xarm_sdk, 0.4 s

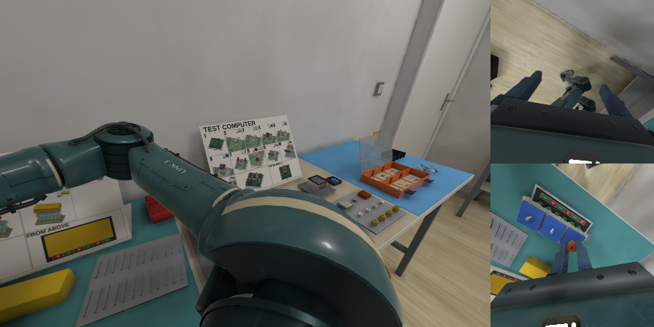R 426 -42 116, 0 0 -100, -1 100 0, 17. L 141 469 140, 0 0 -100, 87 -50 0, 110. Base. Head -74 26. Camera 54 -89 442, 24 -87 -44, -96 -27 0
right.set_servo_cartesian([426.2, -42.0, 116.5, 179.9, -0.2, -179.5])
right.set_gripper_position(129)
left.set_servo_cartesian([140.8, 468.7, 140.5, -179.8, 0.1, 60.0])
left.set_gripper_position(850)
base.move(0.0, 0.0, 0.0)
head.move(-74.5, 25.9)

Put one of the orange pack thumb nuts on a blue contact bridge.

right.set_servo_cartesian([427.0, -41.7, 112.0, 179.9, -0.2, -179.5])
right.set_gripper_position(68)
base.move(-0.1, -0.1, 0.0)
head.move(-74.4, 25.9)
